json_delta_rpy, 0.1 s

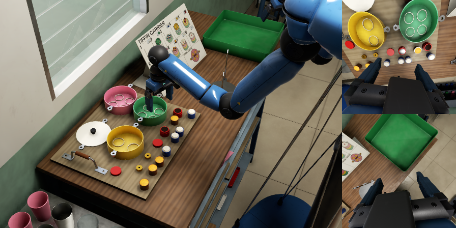R 546 -384 1150, 40 -15 -91, -34 -94 0, 94. L 537 345 1051, 0 0 -100, 0 -100 0, 94. Base. Camera -382 1150 2122, 53 -50 -68, -68 -73 0

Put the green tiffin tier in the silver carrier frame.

{"base": {"forward": -0.1, "left": 11.5, "turn_left": -1.5}}
